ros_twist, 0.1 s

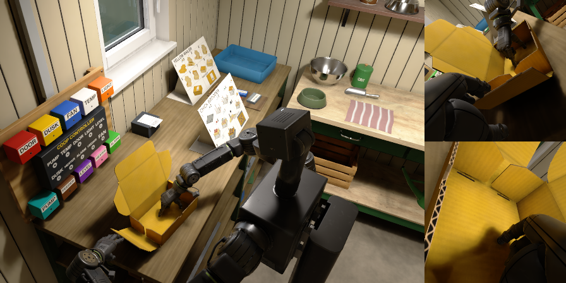R 508 -25 11, 1 1 -100, 46 89 1, 60, tips 13 -11 102, 13 87 104, 5 37 62, -8 33 56, -18 32 50. L 483 307 119, 8 -22 -97, -34 91 -24, 54, tips 13 -36 104, 19 -101 99, 3 -104 102, -12 -101 97, -25 -89 84. Base. Camera -116 712 1210, 39 -66 -64, -83 -55 6

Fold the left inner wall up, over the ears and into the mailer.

right_twist: {linear: {x: 0.000, y: 0.000, z: 0.000}, angular: {x: 0.00, y: 0.00, z: 0.00}}
right_gripper: {position: 0.045}
right_thumb: {thumb_x: 0.000, thumb_y: 0.000, thumb_z: 0.000}
right_index: {index_x: 0.000, index_y: 0.000, index_z: 0.000}
right_middle: {middle_x: 0.000, middle_y: 0.000, middle_z: 0.000}
right_ring: {ring_x: 0.000, ring_y: 0.000, ring_z: 0.000}
right_little: {little_x: 0.000, little_y: 0.000, little_z: 0.000}
left_twist: {linear: {x: 0.002, y: -0.043, z: -0.104}, angular: {x: -0.05, y: 0.01, z: -0.01}}
left_gripper: {position: 0.054}
left_thumb: {thumb_x: 0.000, thumb_y: 0.000, thumb_z: 0.000}
left_index: {index_x: 0.000, index_y: 0.000, index_z: 0.000}
left_middle: {middle_x: 0.000, middle_y: 0.000, middle_z: 0.000}
left_ring: {ring_x: 0.000, ring_y: 0.000, ring_z: 0.000}
left_little: {little_x: -0.005, little_y: -0.018, little_z: -0.011}
cmd_vel: {linear: {x: 0.000, y: 0.000}, angular: {z: 0.00}}
